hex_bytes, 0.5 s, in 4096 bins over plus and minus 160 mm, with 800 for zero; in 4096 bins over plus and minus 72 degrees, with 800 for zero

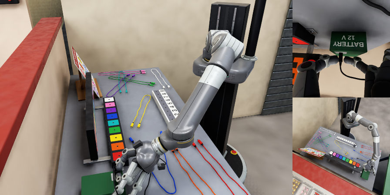R -113 658 632, -81 58 -9, 12 2 -99, 13, tips 0 -20 158, 30 124 157, 0 17 160, -30 124 157. Base. Camera 1535, -1 48 88, 100 1 0

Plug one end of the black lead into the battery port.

819805723800800800EAC800800800800800800800800800800800800800800800
